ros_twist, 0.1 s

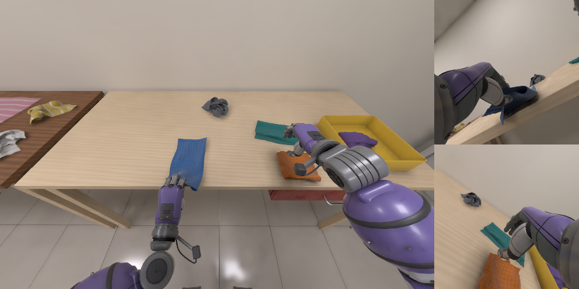R 502 -241 929, 44 0 -90, 90 0 44, 44, tips 14 17 124, 21 76 125, 4 76 125, -12 77 122. L 401 118 846, 85 1 -53, -53 0 -85, 1, tips 15 -39 124, 21 -55 125, 4 -56 125, -13 -50 122. Base. Head 0 48. Camera 171 0 1292, 67 0 -74, 0 -100 0

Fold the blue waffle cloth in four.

right_twist: {linear: {x: 0.000, y: 0.000, z: 0.000}, angular: {x: 0.00, y: 0.00, z: 0.00}}
right_gripper: {position: 0.044}
right_thumb: {thumb_x: 0.000, thumb_y: 0.000, thumb_z: 0.000}
right_index: {index_x: 0.000, index_y: 0.000, index_z: 0.000}
right_middle: {middle_x: 0.000, middle_y: 0.000, middle_z: 0.000}
right_ring: {ring_x: 0.000, ring_y: 0.000, ring_z: 0.000}
left_twist: {linear: {x: 0.057, y: 0.000, z: 0.077}, angular: {x: 0.00, y: 0.30, z: 0.02}}
left_gripper: {position: 0.000}
left_thumb: {thumb_x: 0.000, thumb_y: 0.000, thumb_z: 0.000}
left_index: {index_x: 0.000, index_y: 0.000, index_z: 0.000}
left_middle: {middle_x: 0.000, middle_y: 0.000, middle_z: 0.000}
left_ring: {ring_x: 0.000, ring_y: 0.000, ring_z: 0.000}
cmd_vel: {linear: {x: 0.000, y: 0.000}, angular: {z: 0.00}}
head: {pan: 0.00, tilt: 0.00}
